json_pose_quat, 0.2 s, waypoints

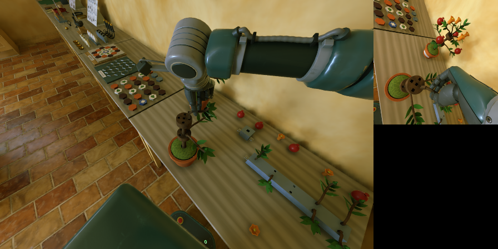R 383 186 1196, -10 -19 -98, 91 39 -17, 3, tips 15 36 125, 24 54 126, 6 55 126, -10 43 56, -22 42 51. Base. Camera 115 41 1513, 50 34 -79, 56 -83 0
{"arm": {"position": [0.383, 0.186, 1.196], "rotation": [0.013, 0.543, 0.832, -0.108], "gripper": 0.003, "thumb": [0.015, 0.036, 0.125], "index": [0.024, 0.054, 0.126], "middle": [0.006, 0.055, 0.126], "ring": [-0.010, 0.043, 0.056], "little": [-0.022, 0.042, 0.051]}, "base": [0.000, 0.000, 0.000]}

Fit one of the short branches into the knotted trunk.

{"arm": {"position": [0.387, 0.185, 1.194], "rotation": [0.011, 0.544, 0.832, -0.112], "gripper": 0.000, "thumb": [0.018, 0.053, 0.119], "index": [0.022, 0.045, 0.122], "middle": [0.005, 0.048, 0.122], "ring": [-0.011, 0.042, 0.056]}}
